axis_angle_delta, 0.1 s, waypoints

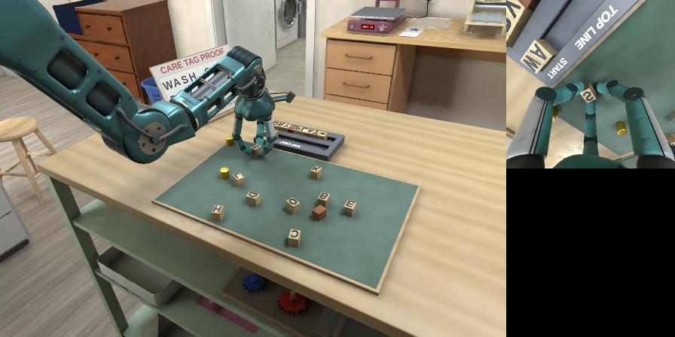R 579 -49 33, 1 0 -100, -95 -30 -1, 26, tips 0 -21 153, 18 10 153, -19 11 154. Base. Camera -90 -481 494, 69 46 -55, 52 -85 -6

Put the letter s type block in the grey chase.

position: 0.0 0.0 -0.1; rotation: -0.01 0.81 0.58 0.6; gripper: 0.8; thumb: 0.0 0.4 -0.3; index: -0.4 -0.3 -0.3; middle: 0.6 -0.3 -0.4
base: 0.0 0.0 0.0
